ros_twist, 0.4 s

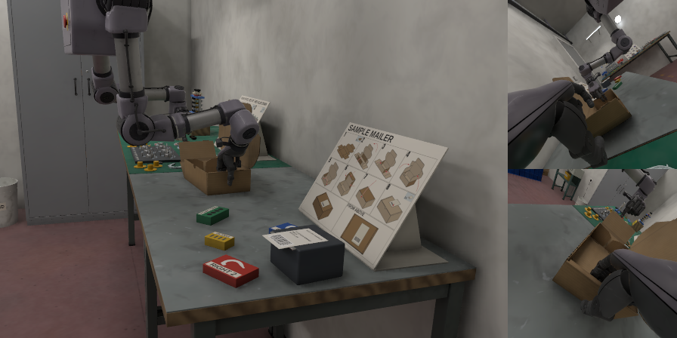R 370 -118 48, 3 1 -100, 0 100 1, 32, tips 15 23 124, 23 70 125, 5 70 125, -11 39 65, -27 37 59. L 372 275 130, -1 -57 -82, 1 82 -57, 35, tips 16 -12 113, 24 -82 116, 5 -43 78, -11 -40 66, -27 -37 60. Base. Camera -215 -1432 420, 45 86 -23, 89 -46 3

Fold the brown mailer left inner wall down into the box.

right_twist: {linear: {x: 0.000, y: 0.000, z: 0.000}, angular: {x: 0.00, y: 0.00, z: 0.00}}
right_gripper: {position: 0.032}
right_thumb: {thumb_x: 0.000, thumb_y: 0.000, thumb_z: 0.000}
right_index: {index_x: 0.000, index_y: 0.000, index_z: 0.000}
right_middle: {middle_x: 0.000, middle_y: 0.000, middle_z: 0.000}
right_ring: {ring_x: 0.000, ring_y: 0.000, ring_z: 0.000}
right_little: {little_x: 0.000, little_y: 0.000, little_z: 0.000}
left_twist: {linear: {x: 0.000, y: 0.000, z: 0.000}, angular: {x: 0.00, y: 0.00, z: 0.00}}
left_gripper: {position: 0.096}
left_thumb: {thumb_x: -0.001, thumb_y: 0.051, thumb_z: 0.014}
left_index: {index_x: 0.003, index_y: -0.040, index_z: 0.014}
left_middle: {middle_x: 0.000, middle_y: -0.143, middle_z: 0.093}
left_ring: {ring_x: 0.000, ring_y: 0.000, ring_z: 0.000}
left_little: {little_x: 0.000, little_y: 0.000, little_z: 0.000}
cmd_vel: {linear: {x: 0.000, y: 0.000}, angular: {z: 0.000}}
